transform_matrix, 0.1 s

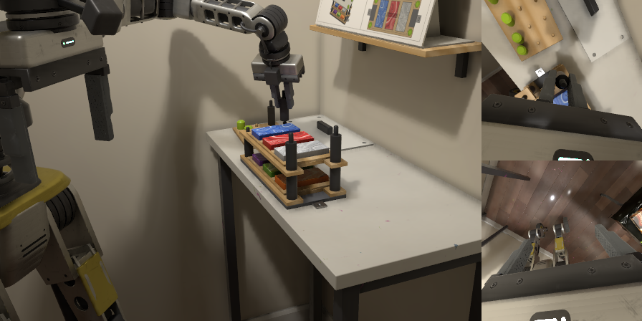R 348 -205 295, 0 0 -100, 0 -100 0, 110. L 344 550 138, 3 34 -94, 100 -8 0, 21. Base. Camera 701 -591 465, -36 86 -37, 93 37 -5
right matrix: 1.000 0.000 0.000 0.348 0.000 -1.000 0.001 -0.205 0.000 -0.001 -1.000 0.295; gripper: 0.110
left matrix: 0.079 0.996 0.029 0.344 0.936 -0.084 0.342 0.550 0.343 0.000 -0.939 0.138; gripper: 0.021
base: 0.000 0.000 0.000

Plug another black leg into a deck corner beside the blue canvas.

left matrix: 0.077 0.996 0.034 0.344 0.933 -0.084 0.349 0.550 0.351 0.005 -0.937 0.133; gripper: 0.012
